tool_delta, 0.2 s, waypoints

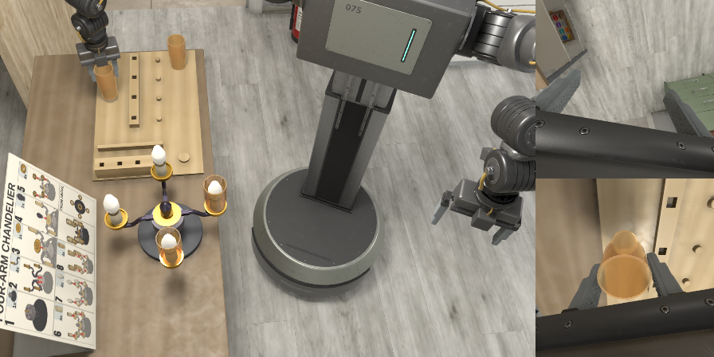R -409 1248 1127, 0 100 0, 93 0 36, 57. L 447 925 479, 0 100 0, 94 0 -34, 110. Base. Camera 1369, 5 85 53, 100 -6 0

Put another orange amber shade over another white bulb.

R500501487500500500494 L500500500 B500500500
